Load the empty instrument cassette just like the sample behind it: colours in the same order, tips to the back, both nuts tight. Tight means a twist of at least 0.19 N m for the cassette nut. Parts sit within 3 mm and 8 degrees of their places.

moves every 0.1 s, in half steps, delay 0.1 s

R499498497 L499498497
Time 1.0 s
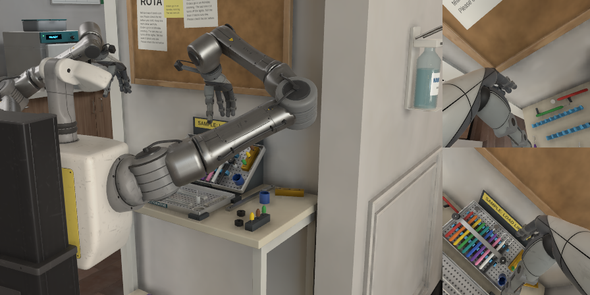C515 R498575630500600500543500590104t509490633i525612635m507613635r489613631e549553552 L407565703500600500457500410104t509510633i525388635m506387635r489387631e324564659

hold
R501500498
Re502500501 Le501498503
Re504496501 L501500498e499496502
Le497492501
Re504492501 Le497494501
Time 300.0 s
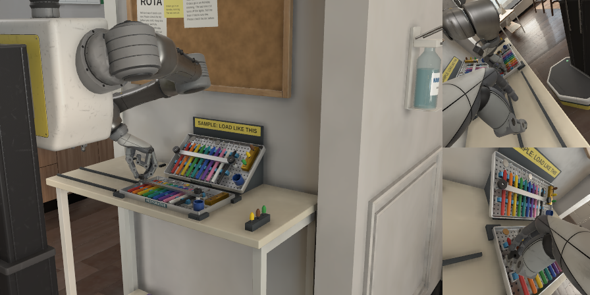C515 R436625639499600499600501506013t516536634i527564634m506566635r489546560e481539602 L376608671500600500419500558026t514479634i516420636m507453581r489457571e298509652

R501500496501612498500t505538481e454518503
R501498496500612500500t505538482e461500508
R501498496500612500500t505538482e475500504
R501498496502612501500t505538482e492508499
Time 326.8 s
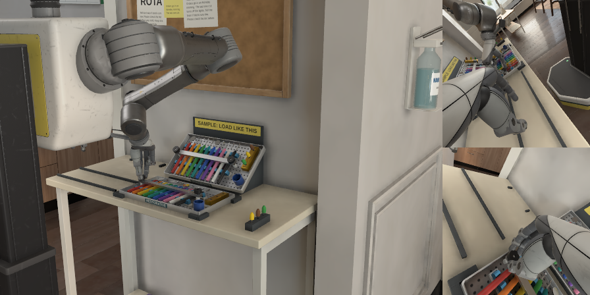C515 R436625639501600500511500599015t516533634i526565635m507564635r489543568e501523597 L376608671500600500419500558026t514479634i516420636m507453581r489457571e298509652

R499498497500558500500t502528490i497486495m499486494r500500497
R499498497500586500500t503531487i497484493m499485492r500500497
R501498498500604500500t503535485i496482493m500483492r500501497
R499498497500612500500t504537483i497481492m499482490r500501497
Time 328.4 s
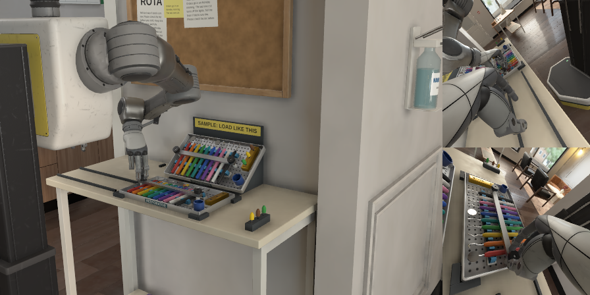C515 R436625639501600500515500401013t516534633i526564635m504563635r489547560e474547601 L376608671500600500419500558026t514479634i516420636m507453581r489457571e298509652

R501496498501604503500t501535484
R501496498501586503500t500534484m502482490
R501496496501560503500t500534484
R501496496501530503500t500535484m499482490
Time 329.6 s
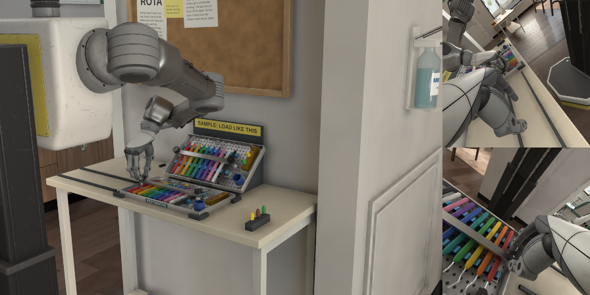C515 R436625639500600500440500420015t516533633i525565635m507563635r489547560e492552594 L376608671500600500419500558026t514479634i516420636m507453581r489457571e298509652

R499498497502544501500t499531487i498484493m498485492
R501496496502550501500t498527490i498486495m499487494
R499498496500552500500t497525490i497487495m500488494
R499498497500552500500t498529488i497486494m500486493
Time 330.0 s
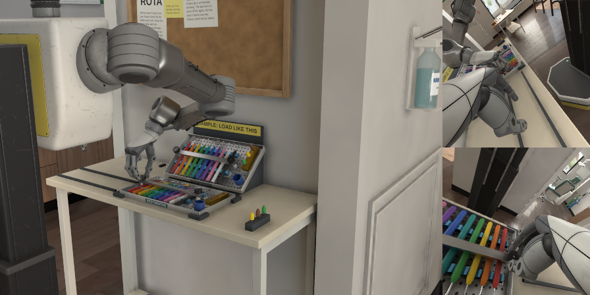C515 R436625639500600500418500443015t516533633i526564635m506563635r489547560e499554590 L376608671500600500419500558026t514479634i516420636m507453581r489457571e298509652

R501498498501552503500t499533486i497484494m499485492
R501496496501552503500t499537484i497482493m499483492
R501496496502552501500t499537484
R499498496500552500500t499537484m500483491
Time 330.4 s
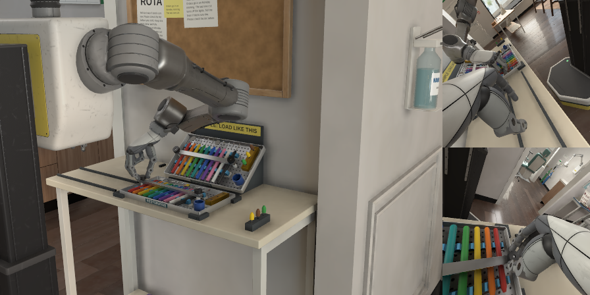C515 R436625639500600500403500476015t516533633i526564635m506563635r489547560e508555584 L376608671500600500419500558026t514479634i516420636m507453581r489457571e298509652

R499498496500552500500t499537484
R499498496502552501500t499537483i496483493
R499496496502552501500t499537483
R501496496502552501500t499538483i497485494
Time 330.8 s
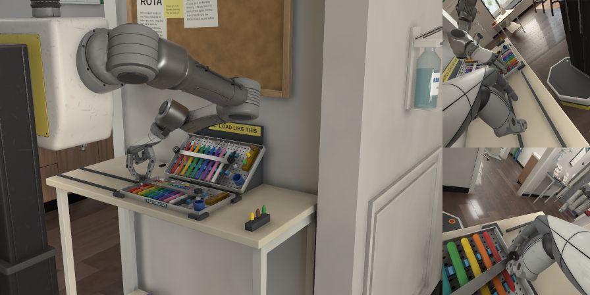C515 R436625639501600500401500513015t516532634i526563635m508564635r489547560e516554579 L376608671500600500419500558026t514479634i516420636m507453581r489457571e298509652

R501498498500552500500t499537483
R500498500499552502500t499536484m498480490
R502496501499544502500t499536484i497488495
R501496498502532501500t499537484
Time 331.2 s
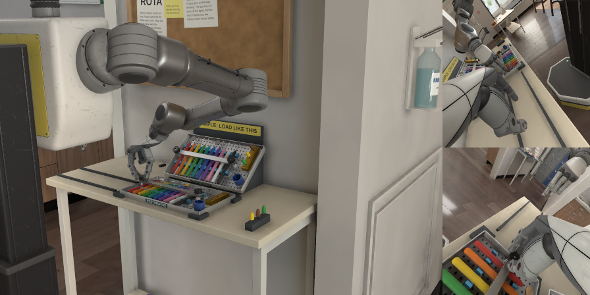C515 R436625639500600500412500547014t516533633i526561634m509565636r489547560e520548577 L376608671500600500419500558026t514479634i516420636m507453581r489457571e298509652

R501496498500520500500t499537484m496479489
Rt499537483
Rt499536484
Rt498535484i496486494
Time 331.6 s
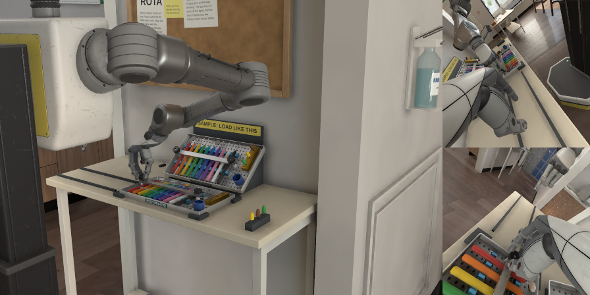C515 R436625639500600500418500557011t516534633i527562635m502562634r489547560e521544578 L376608671500600500419500558026t514479634i516420636m507453581r489457571e298509652

Rt498535484
R500496500501504498500t498535484m504483490
R500496500503508499500t497535484
R491496497502512501500t497535484e500528489
R491496497500516500500t497535484m505483491e495626443
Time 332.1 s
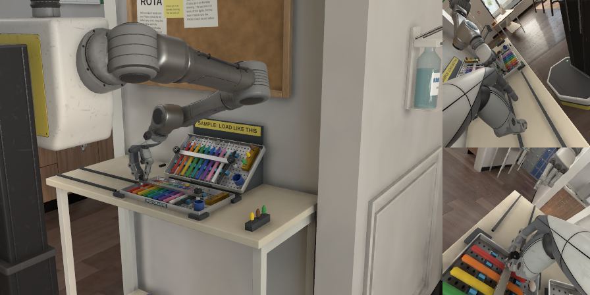C515 R436625639500600500419500558011t516534633i526562635m500560633r489547560e521543578 L376608671500600500419500558026t514479634i516420636m507453581r489457571e298509652

R499496497500520500500t496536483e483664422
R504496499500522500500t496537483e471638433
R501498498501522498500t496536484m502482490e460610446
R499498497501520498500t495535484e451598453
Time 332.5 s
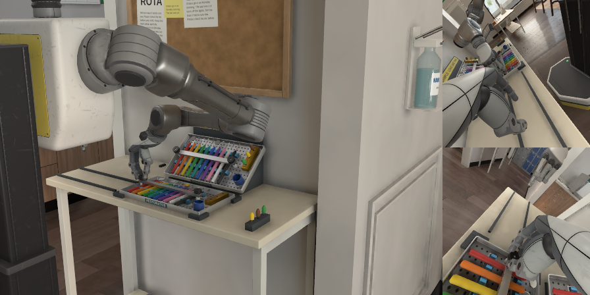C515 R436625639499600500426499567012t516534633i526562635m504563635r489547560e519568566 L376608671500600500419500558026t514479634i516420636m507453581r489457571e298509652

R501498498501520498500t495535484e449584459
R501498498500514500500t495536484e461558473
Rt495535484
Rt495535483
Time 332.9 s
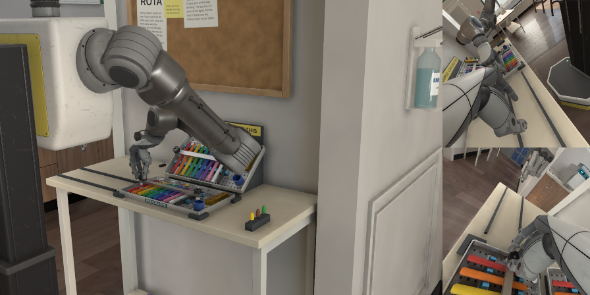C515 R436625639500600500434499575012t516534633i526562635m503562635r489547560e511585557 L375608671500600500419500558026t514479634i516420636m507453581r489457571e298509652

R501498498t494535483m502481489
Rt496534486
Rt496517494i498493497m500490495
Rt500501500i499499500m495498500
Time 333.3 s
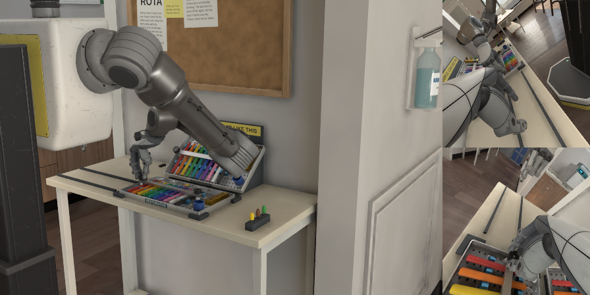C515 R436625639500600501435499576014t516533633i527563635m509563635r489547560e510585557 L376608671500600500419500558026t514479634i516420636m507453581r489457571e298509652

Rt500500499i499500500m496500500
R501498496m499500500
Rt500500499i499500499m499500499
Rt500499500i500501499m499501499
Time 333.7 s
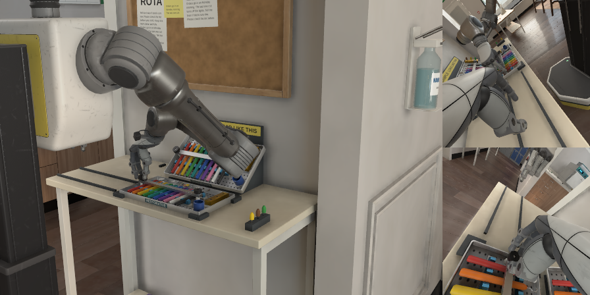C515 R436625639500600500435500576017t516531633i527564635m504565635r489547560e510585557 L375608671500600500419500558026t514479634i516420636m507453581r489457571e298509652

Rt499496500i500506499m498506499r500499501
Rt499494501i500509500m500509500r500498505
Rt499497501i499509501m502507501r500499506
Rt500500501i499504501m503503501r500499506
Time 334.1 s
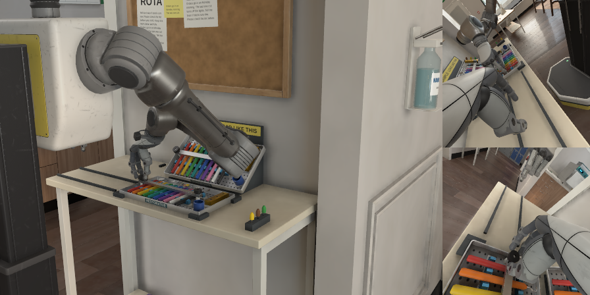C515 R436625639500600500435500576026t515528633i527570634m503570634r489546562e510585557 L376608671500600500419500558026t514479634i516420636m507453581r489457571e298509652

Rm503501501r500499505
Rm502500500r500498505
Ri500499500
hold
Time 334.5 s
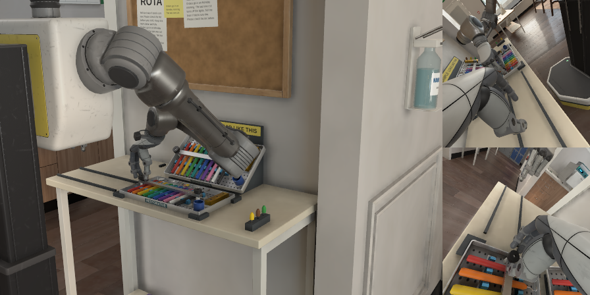C515 R436625639500600500435500576030t515528634i526574635m506573636r489544570e510585557 L376608671500600500419500558026t514479634i516420636m507453581r489457571e298509652

hold
R501488498e491506501
R499474497e483514500
R499466496e477518498
R501464496e475518500
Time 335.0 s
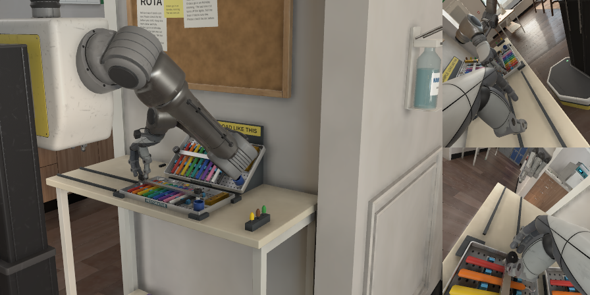C515 R436623639500600500435500576029t515528634i526573635m507573635r489543571e509587557 L376608671500600500419500558026t514479634i516420636m507453581r489457571e298509652

R501472498e480512503
R501486498e488506504
hold
hold
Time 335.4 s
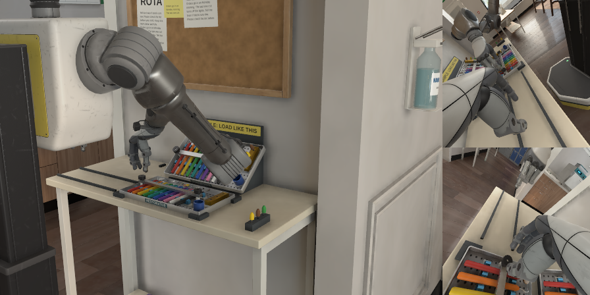C515 R436618639500600500435500576029t515528634i526573635m507573635r489543571e505590556 L375608671500600500419500558026t514479634i516420636m507453581r489457571e298509652

hold
Rt500499501i500503501m500499499
Rt498490502i498513503m499488492
Rt496477502i495525502m499477474
Rt495469499i495531499m500478459
Rt496472497i493525496m501487460
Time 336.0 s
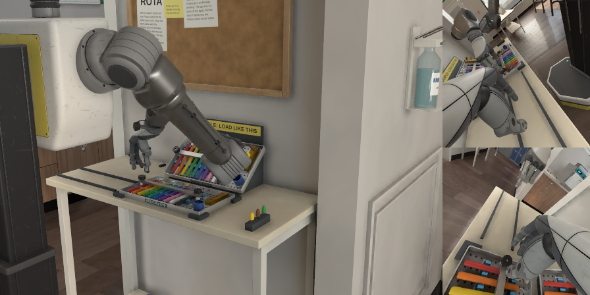C515 R436618639500600500435500576045t512512637i523593638m505554617r489543571e505590556 L376608671500600500419500558026t514479634i516420636m507453581r489457571e298509652

Rm501496476
Ri496505498m500498490
Rm500500494
hold
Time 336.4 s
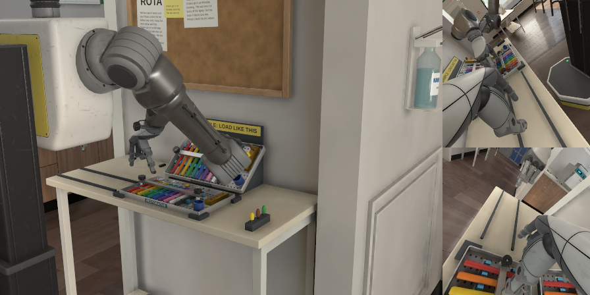C515 R436618639500600500435500576072t509490633i517612634m506546584r489543571e505590556 L376608671500600500419500558026t514479634i516420636m507453581r489457571e298509652

Rt500502501i500498501
R499490496t501506501i500492501
R499480496t501510501i500488501e492502506
R501466498t502510500i500488500e483506507
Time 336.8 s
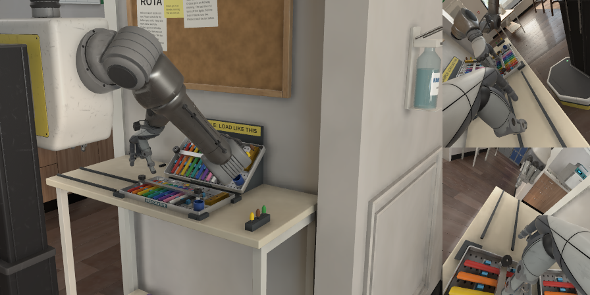C515 R436617639500600500435500576070t509491633i516609635m506547580r489543571e505590556 L376608671500600500419500558026t514479634i516420636m507453581r489457571e298509652

R501456498t501507500i500490500e483502513
R505460491501502498500i500490500
R514478484t501502498i500490500e500504494
R535492468501504498500t501506500i500489500e494528464
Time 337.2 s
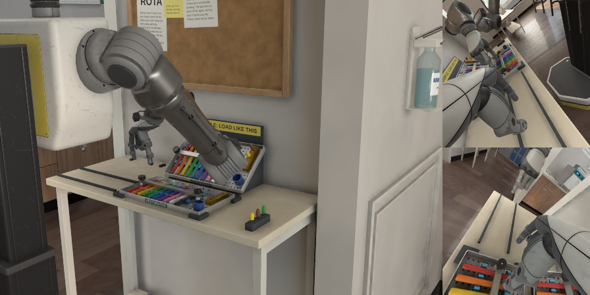C515 R436610639500600500436500577052t511502634i516594635m506547580r489543571e503590557 L375608671500600500419500558026t514479634i516420636m507453581r489457571e298509652

R559498446501506496500t501509500i500489500e492546433
R581500427504508495500t502510500i500489500e493552411
R593500416505508493500t502511500i500489500e510540400
R598500414505510491500t502510500i500495500
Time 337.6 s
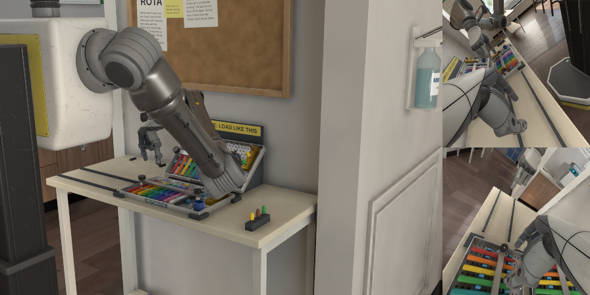C515 R447609629502600502439499579036t512511634i516580635m506547580r489543571e502598545 L376608671500600500419500558026t514479634i516420636m507453581r489457571e298509652

R598500414503510491500t502509500i500495500
R598500414503508492500t501508500i499496500
R599500412503508492500t502509500i500496500
R599500412503510492500t499500500
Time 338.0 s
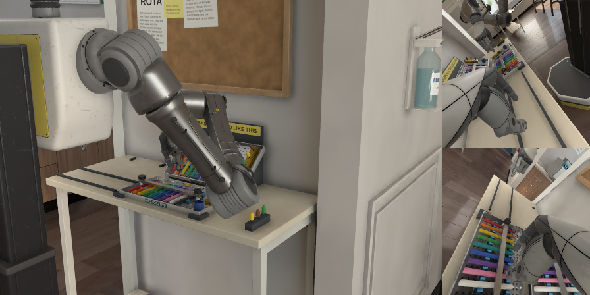C515 R467609612507600506444499583021t514522634i516573636m506547580r489543571e510600522 L376608671500600500419500558026t514479634i516420636m507453581r489457571e298509652

R599500412503510492500t501510498i502487497m500500498r500500498
R598500414503508492500t500500501i500499500m500501500r500501500e532464378
R598500414503508492500t500503500r500500501e525458375
R598500414503510492500t499500500i499503500m500500501r500500501e514454376
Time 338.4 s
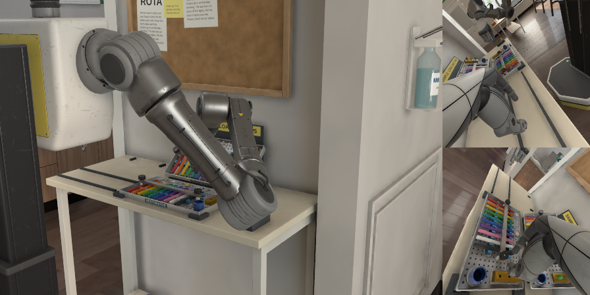C515 R488609594513599508449499586009t515530633i518564634m507547579r489543570e517595496 L376608671500600500419500558026t514479634i516420636m507453581r489457571e298509652

R598502414503510491500t500502500i499503500e504452379
R598502414503510491500
R598506414503510492500
R590520419503508492500t500501500
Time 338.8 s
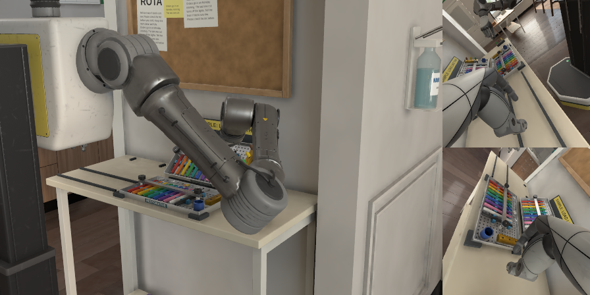C515 R508609577519598510455500589012t515530634i516570635m507547580r489543571e518586471 L376608671500600500419500558026t514479634i516420636m507453581r489457571e298509652

R578542430503508492500
R558548448502506494500
R533538471
R513522488
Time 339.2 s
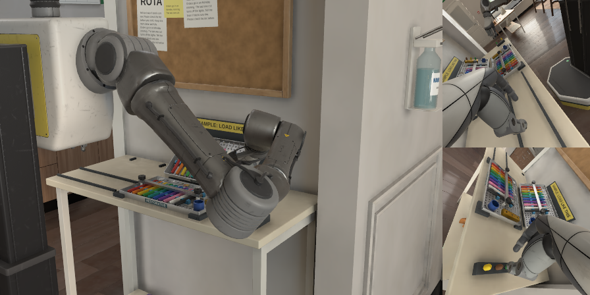C515 R524616563523597511460499592012t515531634i516570635m507547580r489543571e511580454 L376608671500600500419500558026t514479634i516420636m507453581r489457571e298509652

R504510495499502497500
hold
hold
R499500497
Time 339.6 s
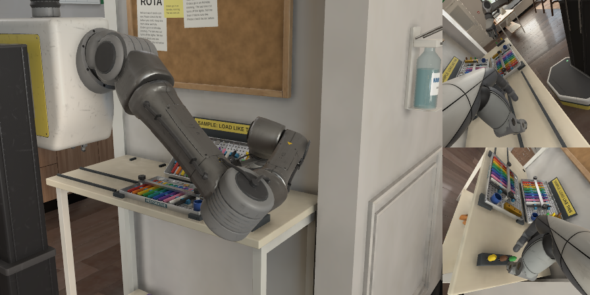C515 R526619562524597510461500592012t515531634i516570635m507547580r489543571e509580452 L376608671500600500419500558026t514479634i516420636m507453581r489457571e299509652

R498506499
R498514499500498500500
R498520499
R498524499
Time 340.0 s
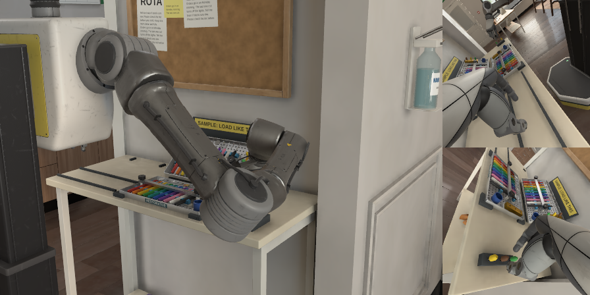C515 R526620562524596510460500592012t515531634i516570635m507547580r489543571e509581453 L376608671500600500419500558026t514479634i516420636m507453581r489457571e299509652

R499526497
R499526497
R499522497
R501514498
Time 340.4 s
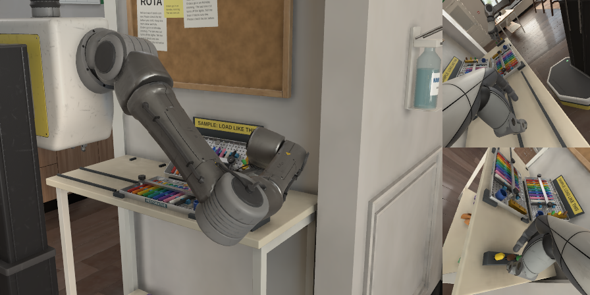C515 R526626562524597510460500592012t515531634i516570635m507547580r489543571e507583453 L376608671500600500419500558026t514479634i516420636m507453581r489457571e299509652

hold
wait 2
Rt500503500i500497500
Rt501504500i500496500
Rt500504500i500496500
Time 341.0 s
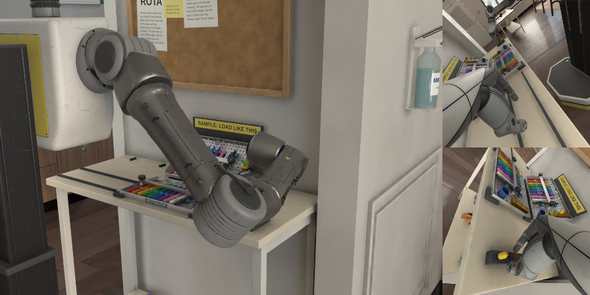C515 R526628562524597510460500592011t515531634i516570635m507547580r489543571e506584453 L376608671500600500419500558026t514479634i516420636m507453581r489457571e299509652

Rt501504500i501496500
Rt501504500i501496500
Ri500496500
Rt501503500i500496500
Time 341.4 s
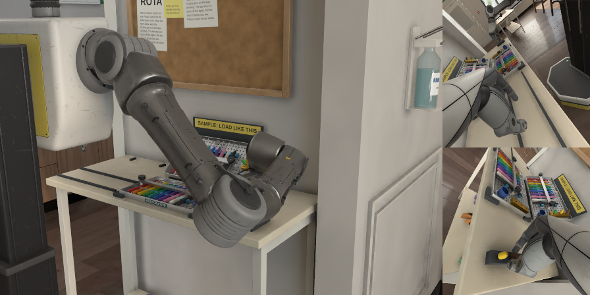C515 R526628562524597510460500592003t516537634i517565635m507547580r489543571e506584453 L376608671500600500419500558026t514479634i516420636m507453581r489457571e299509652

Rt500499500i500499500
Rt500504499i501496499m500500499r500500499
Rt500507498i501494498m500500496r500500497
R498498499t501507498r500500497
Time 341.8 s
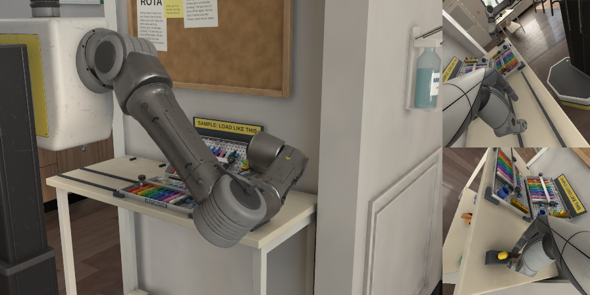C515 R526628562524596510460500592002t516537634i517563636m507547580r489543571e506584453 L376608671500600500419500558026t514479634i516420636m507453581r489457571e299509652

R498496499t501507498i501493498m500500497r500500497
R499492497t501507498m500500497r500500497
R501484498t500507498m500500497r500500497
R499474497t501507498m500500497r500500497
